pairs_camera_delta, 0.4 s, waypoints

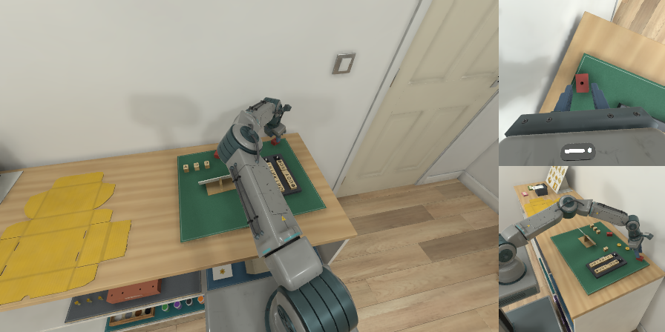R 124 -141 1046, 17 41 90, 68 61 -41, 36. Base. Camera 719, 0 -69 -72

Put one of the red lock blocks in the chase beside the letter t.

position x=+4 y=+4 z=+9 rotation rx=-0.1 ry=-0.1 rz=+0.0 | base forward=+0 left=+0 turn_left=+0.0
